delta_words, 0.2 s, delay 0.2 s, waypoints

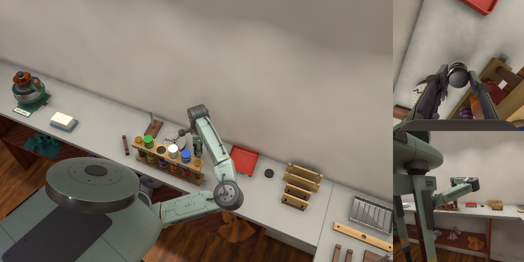R -9 1312 897, 0 100 0, 8 0 -100, 41. Base. Camera 1405, -1 80 60, 100 1 0

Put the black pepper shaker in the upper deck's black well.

R left 60 up 80 away 10 tipaway 0 close 5 B500500500
